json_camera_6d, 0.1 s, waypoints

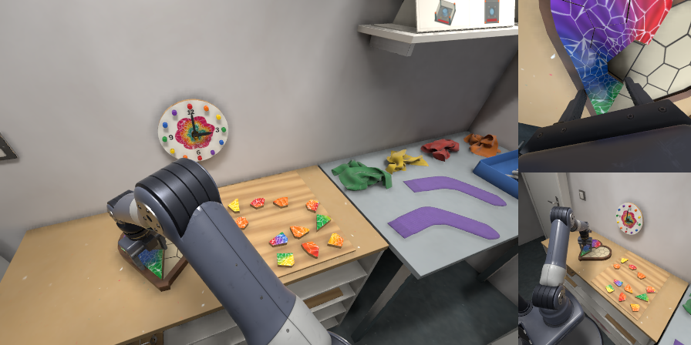R -335 262 735, 1 78 63, 56 -52 64, 74. Base. Camera 709, 0 -78 -63
{"arm": {"position": [-0.335, 0.262, 0.735], "rotation": [-0.829, -0.342, 0.443, 0.559, -0.524, 0.642], "gripper": 0.074}, "base": [0.000, 0.000, 0.000]}

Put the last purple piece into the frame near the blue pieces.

{"arm": {"position": [-0.334, 0.257, 0.732], "rotation": [-0.825, -0.348, 0.446, 0.565, -0.519, 0.641], "gripper": 0.074}, "base": [0.000, 0.000, 0.000]}
